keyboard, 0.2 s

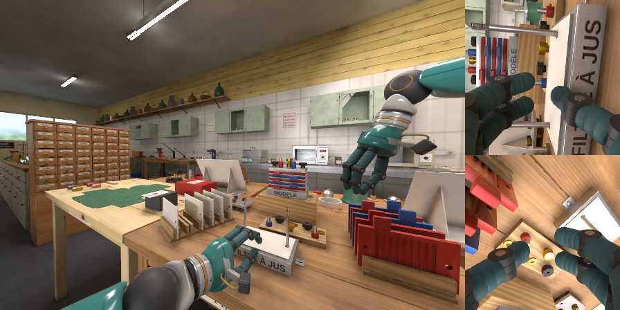R 305 86 373, -30 94 15, -92 -25 -31, 21, tips 0 -20 146, 12 18 147, -12 18 147. L 51 232 374, 70 12 70, -5 99 -12, 13, tips 0 16 145, 12 -15 147, -12 -15 146. Base. Head 1 1. Camera 293, 0 3 100, 100 0 0

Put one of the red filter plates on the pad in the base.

R> d21 f11 s9 i4 q15 l4 L> a8 r2 s10
